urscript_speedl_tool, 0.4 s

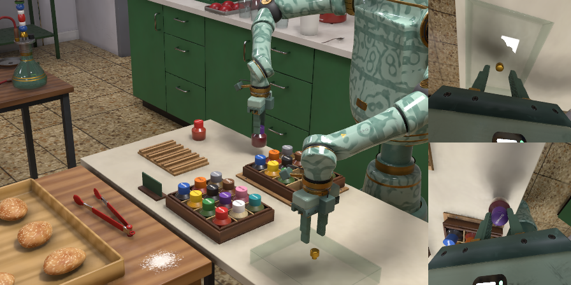R 148 823 1947, 0 100 0, 40 0 91, 32. L 231 805 1265, 0 100 1, 79 0 61, 43. Base. Camera 916, 0 41 91, 100 0 0

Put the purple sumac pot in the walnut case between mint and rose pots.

speedl(in_tool([-0.095, -0.082, -0.166, 0.00, 0.00, 0.00]), a=5) # right
rq_move(255) # right
speedl(in_tool([0.000, 0.000, 0.000, 0.00, 0.00, 0.00]), a=5) # left
rq_move(156) # left
set_base([0.000, 0.000, 0.000])
